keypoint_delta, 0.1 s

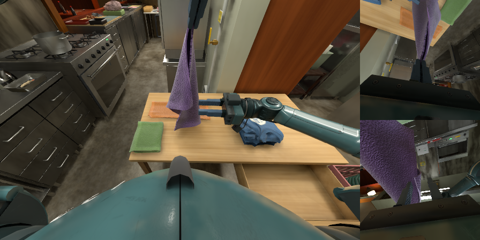R 76 282 306, -99 7 12, -12 -2 -99, 39. L 32 61 370, -12 83 54, -99 -5 -14, 3. Base. Head 0 49. Camera 1349, 0 75 66, 100 0 0

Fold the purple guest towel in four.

R498501510495500486502500485 L500499500504501500495501499 B500500500 E500500
